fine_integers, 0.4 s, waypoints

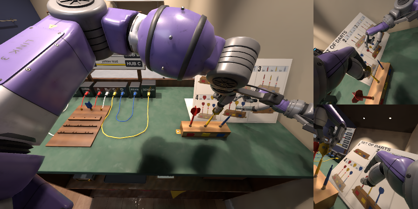R 624 -161 120, 19 66 -73, 51 57 64, 10, tips 15 29 124, 15 65 125, 7 44 74, -10 40 66. L 507 -67 161, 8 0 -100, -94 34 -8, 0, tips 15 -37 124, 17 -53 125, 6 -46 62, -10 -43 55. Base. Head 23 42. Camera 169 33 423, 68 29 -67, 39 -92 0
62383,-16061,11990,-8916,-27634,-11445,960,1488,2948,12428,1500,6462,12527,671,4353,7443,-981,4019,6598,50667,-6695,16101,-17675,25126,-675,0,1520,-3703,12379,1652,-5335,12537,623,-4558,6247,-983,-4314,5544,0,0,0,4006,7329

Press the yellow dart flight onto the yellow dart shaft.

62391,-16074,11970,-8917,-27635,-11445,990,1475,2871,12423,1528,6516,12515,666,4360,7460,-979,4023,6642,50608,-6609,15963,-17507,24906,-634,0,1729,-5294,11790,1933,-3648,11825,620,-4512,6284,-981,-4270,5581,-4,10,1,4001,7327
